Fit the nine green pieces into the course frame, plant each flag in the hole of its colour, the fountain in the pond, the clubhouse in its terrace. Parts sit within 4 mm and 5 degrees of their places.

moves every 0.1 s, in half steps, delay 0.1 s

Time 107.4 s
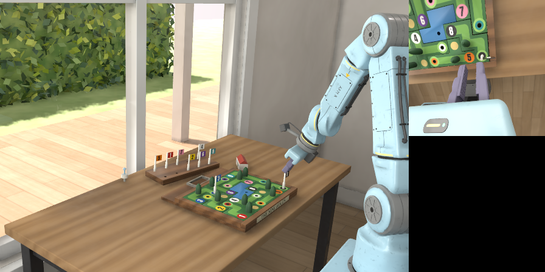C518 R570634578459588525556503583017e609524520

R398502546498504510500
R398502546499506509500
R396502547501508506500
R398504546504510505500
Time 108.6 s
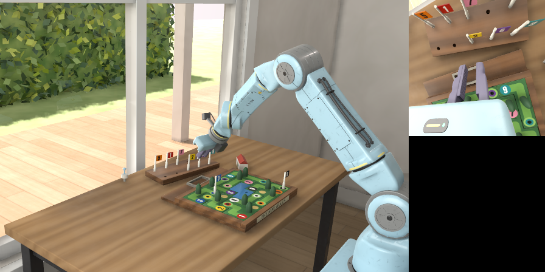C518 R505637608460582541573501568017e559548529

R488516514
hold
hold
hold
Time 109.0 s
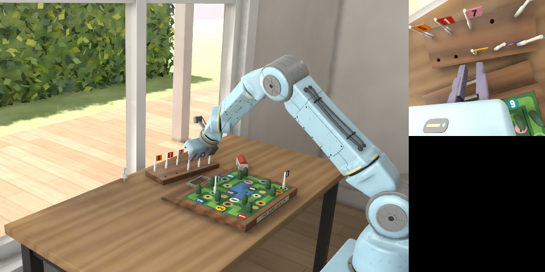C518 R501641611462582543574500567017e553553530

R490522513
R481542526
R478552529
R481540521
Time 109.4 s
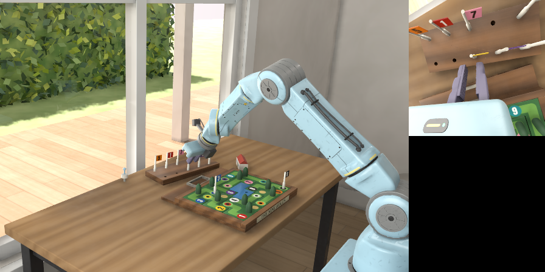C518 R499645614462582543574500567017e551558533

R486524508
R490508498500500500491
hold
R497500499
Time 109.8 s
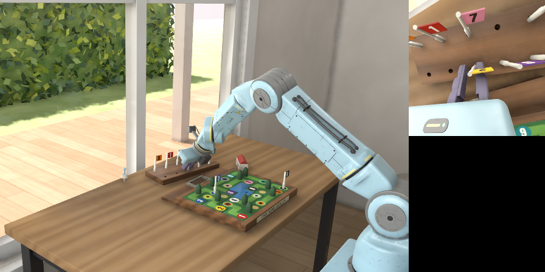C518 R496651616462582543574500567015e548563535

hold
R500500500500498500497
hold
R500498500
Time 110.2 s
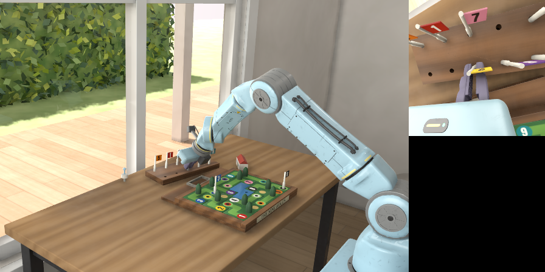C518 R495651616461582543574500567007e548563535

R500480500
R501458497
R504434485
R509422466502498499500
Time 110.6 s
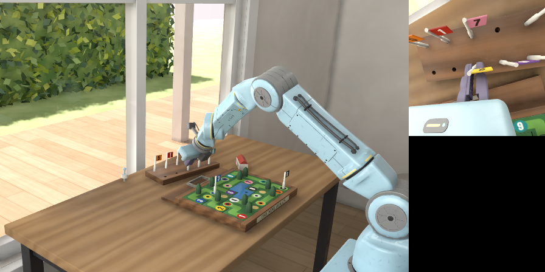C518 R496647616461582543574500567006e549561533

R520440430502494499500
R528468399501490497500
R533486384503488497500e553428447
R531494380503490497500e557434450
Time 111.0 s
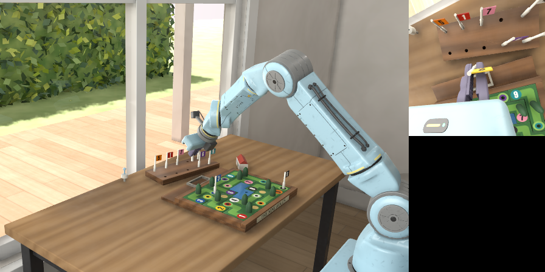C518 R499635605460581542572499570006e555547522

R534496381503490497500
R532502382503488497500
R532518386501490497500
R529538400501492497500
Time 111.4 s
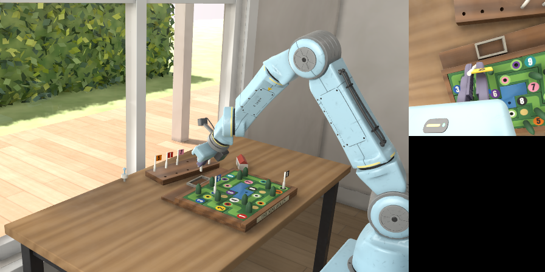C518 R506633576458581541564495576006e568534512

R519552433501494497500
R509554470e497516545
R501536491e491514530
Re498506512
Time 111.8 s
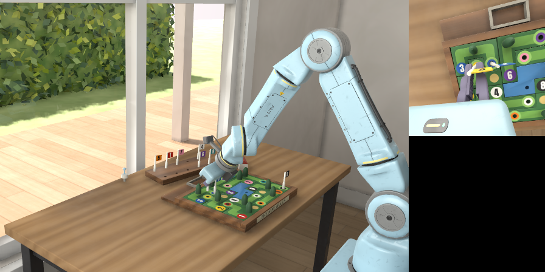C518 R510643561457581540561493579006e572534518

hold
hold
R500500500
hold
